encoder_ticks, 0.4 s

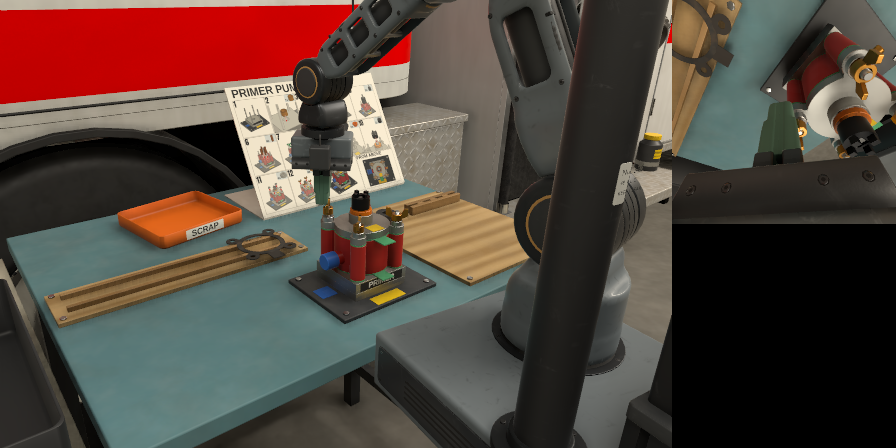R joints -17 18 111 0 52 52, 459 121 144, 0 0 -100, -58 -82 0, 0. Torso joints 509. Base. Camera -316 539 466, 80 -46 -39, -49 -87 1
1858,2249,3307,2052,2635,2638,0,509,0,0,2048

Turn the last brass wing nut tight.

1862,2182,3400,2049,2607,2635,0,509,0,0,2048
